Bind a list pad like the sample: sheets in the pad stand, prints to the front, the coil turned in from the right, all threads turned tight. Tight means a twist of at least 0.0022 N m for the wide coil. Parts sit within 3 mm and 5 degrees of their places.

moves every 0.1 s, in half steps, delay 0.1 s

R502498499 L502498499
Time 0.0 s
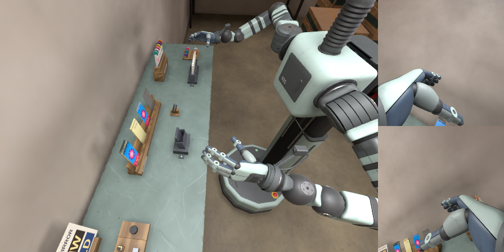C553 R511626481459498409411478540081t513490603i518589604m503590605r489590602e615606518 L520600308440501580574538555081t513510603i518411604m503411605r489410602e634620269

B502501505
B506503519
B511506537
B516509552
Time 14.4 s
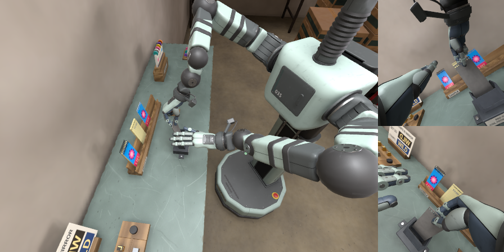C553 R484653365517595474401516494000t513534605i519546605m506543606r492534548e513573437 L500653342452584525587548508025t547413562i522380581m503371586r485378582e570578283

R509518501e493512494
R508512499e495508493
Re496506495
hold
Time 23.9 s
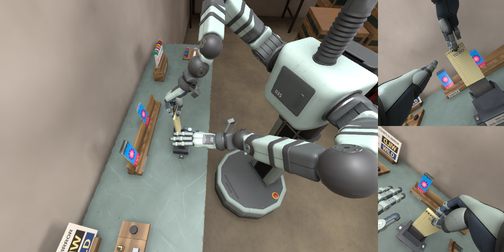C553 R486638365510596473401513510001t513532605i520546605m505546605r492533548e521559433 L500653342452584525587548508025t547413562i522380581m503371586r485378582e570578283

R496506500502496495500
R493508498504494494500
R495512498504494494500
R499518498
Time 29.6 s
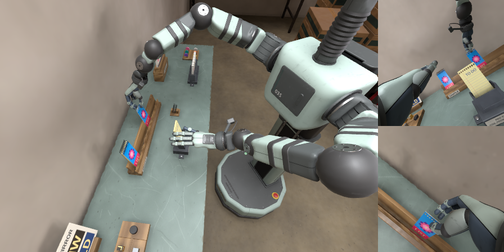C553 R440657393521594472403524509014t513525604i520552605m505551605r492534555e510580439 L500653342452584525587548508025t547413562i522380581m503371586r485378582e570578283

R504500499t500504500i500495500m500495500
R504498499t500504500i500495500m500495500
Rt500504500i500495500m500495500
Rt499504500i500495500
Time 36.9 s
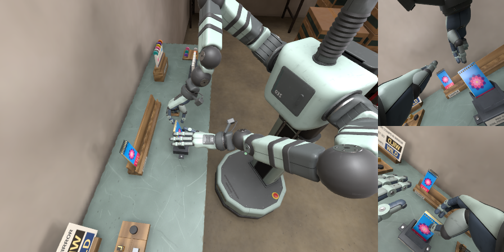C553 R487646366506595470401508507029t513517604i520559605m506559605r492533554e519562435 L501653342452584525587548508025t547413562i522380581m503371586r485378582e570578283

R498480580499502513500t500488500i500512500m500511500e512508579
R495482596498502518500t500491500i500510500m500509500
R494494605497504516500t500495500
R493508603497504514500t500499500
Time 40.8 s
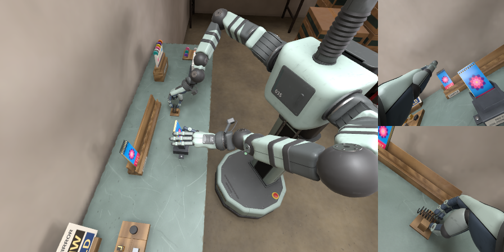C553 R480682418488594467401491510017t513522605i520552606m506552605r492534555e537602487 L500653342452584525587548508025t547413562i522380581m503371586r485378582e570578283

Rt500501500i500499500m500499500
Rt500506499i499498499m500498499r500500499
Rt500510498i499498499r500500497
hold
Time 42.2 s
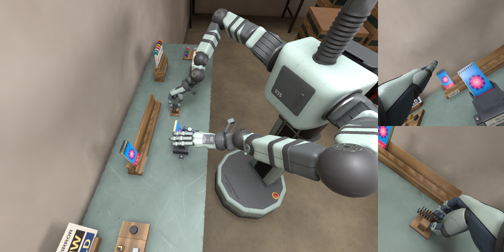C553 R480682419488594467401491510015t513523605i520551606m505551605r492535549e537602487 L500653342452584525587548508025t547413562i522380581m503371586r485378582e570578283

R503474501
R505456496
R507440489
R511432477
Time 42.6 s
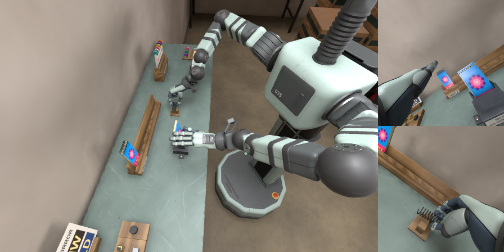C553 R480676418488594467401491510015t512523605i520551606m505551605r492535549e541605489 L500653342452584525587548508025t547413562i522380581m503371586r485378582e570578283

R514432458499500498500
R518436440e439406444
R522440428501500497500
R524444421
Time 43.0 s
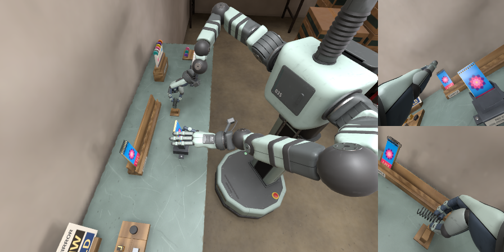C553 R482664410489594467401492510015t512523605i520551606m505551605r492535549e534593483 L500653342452584525587548508025t547413562i522380581m503371586r485378582e570578283

R524448421499500496500
R520460427
R510474434
R504486447
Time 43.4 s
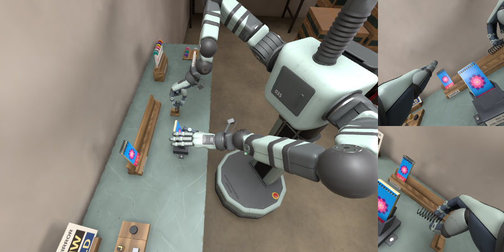C553 R487653392492594467401495509015t512523605i520551606m505551605r492535549e522569457 L500653342452584525587548508025t547413562i522380581m503371586r485378582e570578283

R501494461
R500498477498500501500
hold
hold
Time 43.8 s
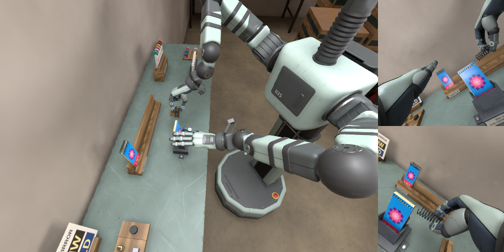C553 R486652385492594467401495510015t512523605i520551606m505551605r492535549e520566450 L500653342452584525587548508025t547413562i522380581m503371586r485378582e570578283

hold
Rm500497499r500499499
hold
hold
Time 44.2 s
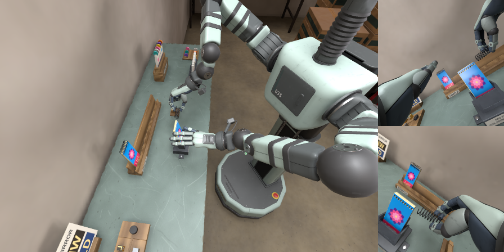C553 R486652385492594466401495510015t512523605i520551606m505551605r492535548e520566450 L500653342452584525587548508025t547413562i522380581m503371586r485378582e570578283

Rr500499500
hold
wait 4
R504504499490504502500
R506508498482508503500
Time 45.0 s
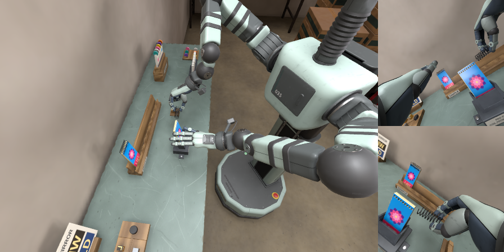C553 R486652385492593465401495510015t512523605i520551606m505551605r492533548e520567451 L500653342452584525587548508025t547413562i522380581m503371586r485378582e570578283

R505506496
R502502493
R503498490498500501500
R503498490
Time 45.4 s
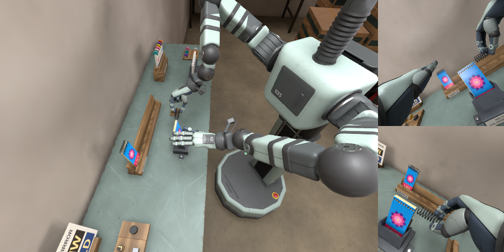C553 R486654384490591459401495514015t512523605i520551606m505551605r492533548e519569451 L500653342452584525587548508025t547413562i522380581m503371586r485378582e570578283

hold
R503498497
hold
hold
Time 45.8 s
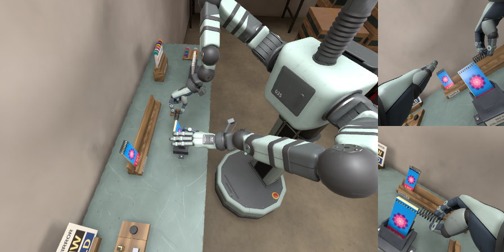C553 R486653383489590458401495514015t512523605i520551606m505551605r492533548e519569450 L500653342452584525587548508025t547413562i522380581m503371586r485378582e570578283

R502500499
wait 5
R504500499
hold
hold
R500500500500500483500t500504499i500498499m500498499 L503498503
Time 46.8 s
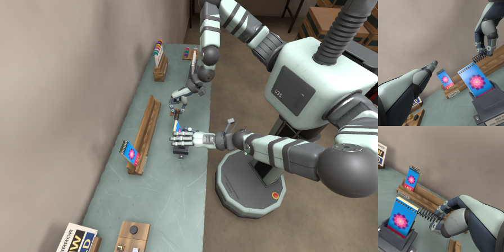C553 R486653383489590458401495514015t512523604i520551606m505551605r492533548e519569450 L500653342452584525587548508025t547413562i522380581m503371586r485378582e570578283

R497500499498500467500t500499500i500499500m500499500 L502498506
R497500499494500462500i500501500m500501500 L502498512
R498502501495500463500t500499500 L504500518
R498502501497500463500i500502500m500502500 L504502528
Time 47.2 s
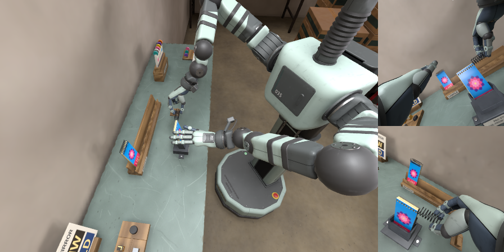C553 R486654383513589456403521513018t512522605i520552606m505552606r492533548e520570456 L501653345452584525587548508025t547413562i522380581m503371586r485378582e569578285

R499500503498500465500t500499500m500502500e496514506 L504504539
R500492517498502477500t500495500i500505500m500505500 L503504554
R501484536t500492500i500510500m500509500r500500503 L503506565
R501472555500500500500t500490500i500512500m500512500r500500505 L503506571
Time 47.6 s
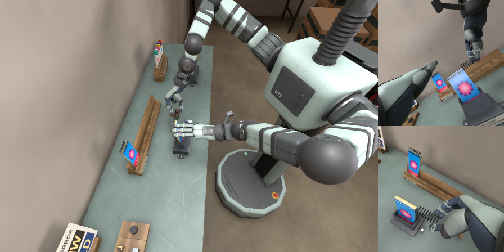C553 R486652386528585455408537513026t512518605i520557606m505557606r492533549e522572460 L501655356452584525587548508025t547413562i522380581m503371586r485378582e562581292

R504466569503498501500t500489500i500512500m500512500 L503506571
R508458578505494502500i500509499m500510500r500500504 L503508571
R514454582507492502500r500500503 L504508569e470554545
R515458574509494501500t501499500 L504508563e474550546
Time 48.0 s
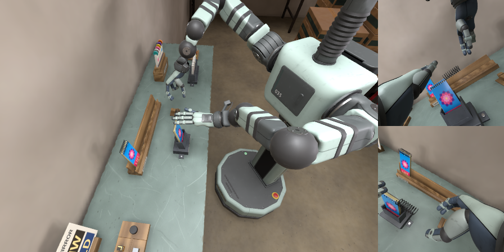C553 R487644403528586458407536511049t512508605i520569605m505570606r492533554e532575475 L501657372452584524587548508025t547413562i522380581m503371586r485378582e555592303

R512464562507496502500i500501500 L504510556e481542546
R510472543504496500500 L502516540e486528537
R508482527504496500500 L502524523e493514526
R505492513 L503522507e496504518
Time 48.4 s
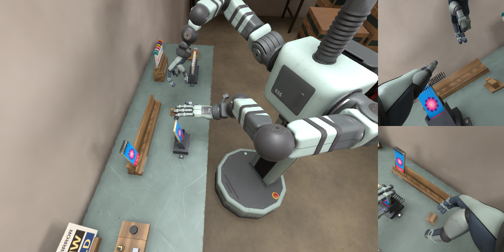C553 R488638413529588462407535509050t513508605i520570605m505571606r492533555e537579481 L500660381452584524587548508025t547413562i522380581m503371586r485378582e551599310

R503496503 L502518499e498498511
Le498496507
hold
hold
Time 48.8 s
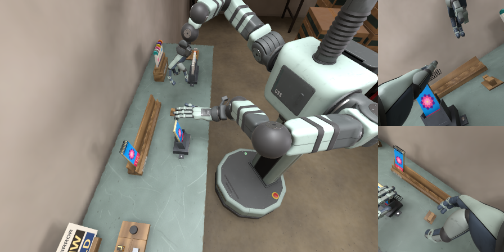C553 R488638414529588463407535509050t513508605i520570605m505571606r492533555e537579482 L500663381451584524587548508025t547413562i522380581m503371586r486377581e551598312

hold
hold
L504500499r499502502
L489504498
L463508497
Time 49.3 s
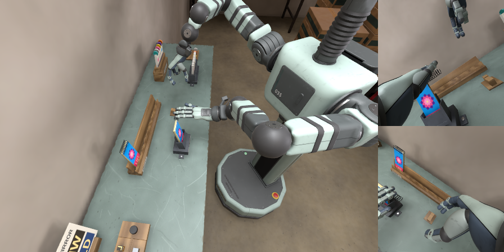C553 R488638414529588463407534509050t513508605i520570605m505571606r492533555e537579482 L499663381451584524587548508025t547413562i522380581m503371586r485377581e551597312

L442510498
L436508500r499502502e498488524
L449502500e496498518
L472492500r500502502e500498506
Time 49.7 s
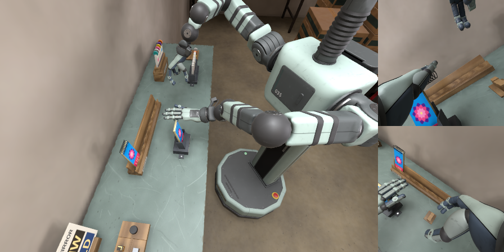C553 R488638414529588463407535509050t513508605i520570605m505571606r492533555e537579482 L486665381451584524587548508025t547413562i522380581m503371586r485379582e550594317

L506482500r500502502
L545478496r500500501
L571482495r500498499
L581490495
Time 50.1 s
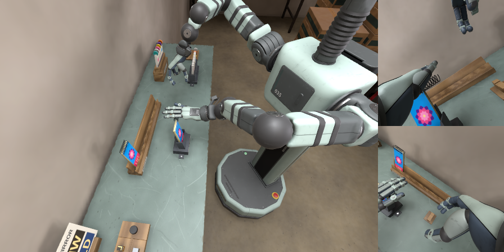C553 R488638414529588463407534509050t513508605i520570605m505571606r492533555e537579482 L493661381452584524587548508025t547413562i522380581m503371586r485379583e551594313

L561500497
L527510498r500498498
L490516502
L458516503
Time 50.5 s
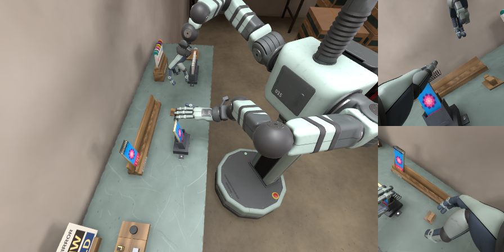C553 R488638414529588463407534509050t513508605i520570605m505571606r492533555e537579482 L500663380451584524587548508025t547413562i522380581m503371586r485377580e551597312

L439510501r500501501
L436508500r500502502
L449504500502502499500
L470494499r499502501
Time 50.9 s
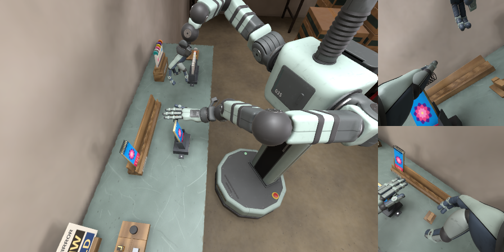C553 R488638414529588463407534509050t513508605i520570605m505571606r492533555e537579482 L487664381451584524587549508025t547413562i522380581m503371586r486377581e550593317

L506486498r499501501
L544480497r499500499
L571482495r500498497
L581488495
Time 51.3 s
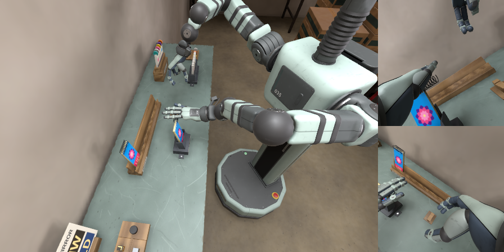C553 R488638414529588463407535509050t513508605i520570605m505571606r492533555e537579482 L493661380451584525587548508025t547413562i522380581m503371586r485381585e551591314

L563500496
L527512498
L487516500
L456514502
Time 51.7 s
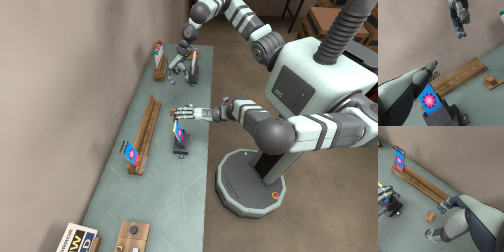C553 R488638414529588463407534509050t513508605i520570605m505571606r492533555e537579482 L499663380451584525587549508025t547413562i522380581m503371586r486378582e551594313

L441512501
L436512500r498503503e496498523
L447506501r498501500
L470496500r498503503
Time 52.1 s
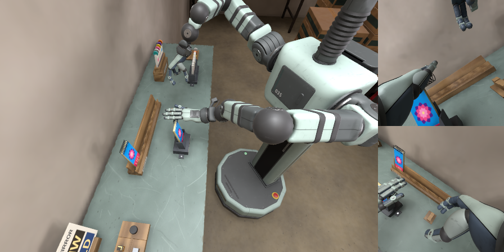C553 R488638414529588463407535509050t513508605i520570605m505571606r492533555e537579482 L486664380451584524587549508025t547413562i522380581m503371586r486379583e551592318

L504488500r498500498
L544480498r499499496
L571482495r500497496
L579488494
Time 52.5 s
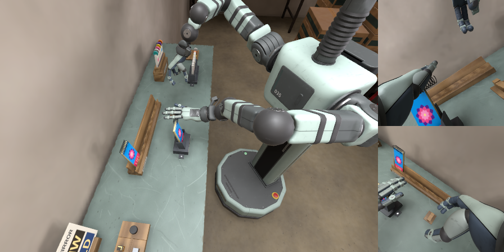C553 R488638414529588463407535509050t513508605i520570605m505571606r492533555e537579482 L491662380451584525587548508025t547413562i522380581m503371586r484380584e551591316

L561500497
L527512498
L489518500
L456514502
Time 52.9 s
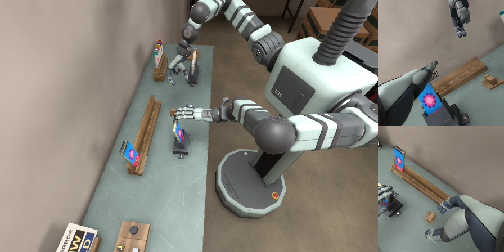C553 R488638414529588463407534509050t513508605i520570605m505571606r492533555e537579482 L499663379451584525587548508025t547413562i522380581m503371586r485377580e551594313

L441510501
L436508500
L449500500r500502503
L472490500
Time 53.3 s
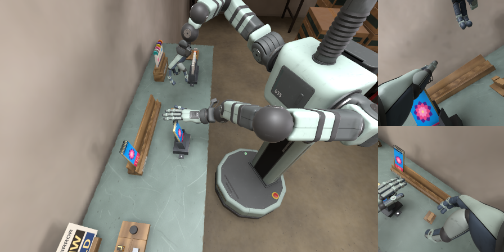C553 R488638414529588463407534509050t513508605i520570605m505571606r492533555e537579482 L486665380451584525587548508025t547413562i522380581m503371586r485378581e551591319

L506484498
L544478497
L571482495r500500499
L581490495
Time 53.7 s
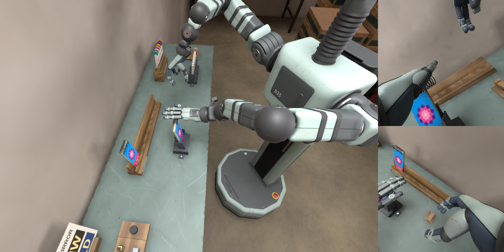C553 R488638414529588463407535509050t513508605i520570605m505571606r492533555e537579482 L493661379451584525587548508025t547413562i522380581m503371586r485379583e551589316

L563500496r500499499
L527510498
L489516500
L456514502
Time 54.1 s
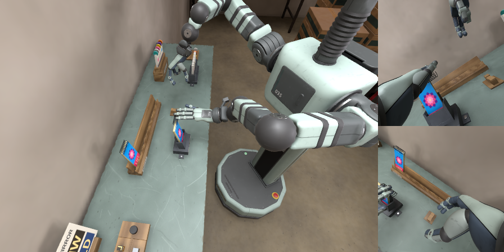C553 R488638414529588463407534509050t513508605i520570605m505571606r492533555e537579482 L499663379451584525587548508025t547413562i522380581m503371586r485377580e551592314

L439510501r499500500
L436508500
L451504499
L472494500r499502502
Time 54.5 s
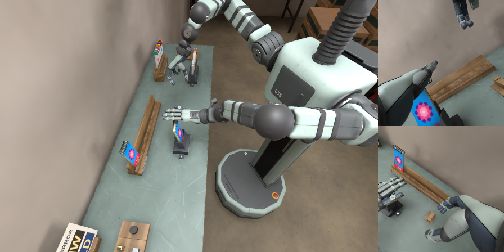C553 R488638414529588463407534509050t513508605i520570605m505571606r492533555e537579482 L486665379451584524587549508025t547413562i522380581m503371586r485376579e551589320

L506484500
L544478498r500502501
L571478495r501501501
L579482494
